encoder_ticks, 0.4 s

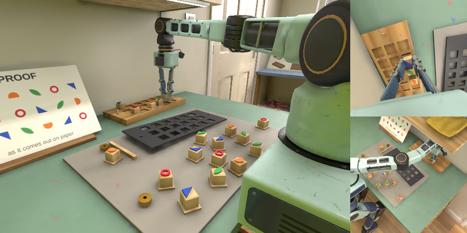R joints 45 86 94 44 -89 96 -94, 657 -263 70, 0 1 -100, -100 -6 0, 25. Torso joints 317. Base. Camera 20 372 301, 63 -69 -36, -74 -68 0
2556,3029,3115,2544,1031,3135,978,25,317,0,0,2048

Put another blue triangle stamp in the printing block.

2548,3030,3110,2539,1025,3126,976,14,317,0,0,2048
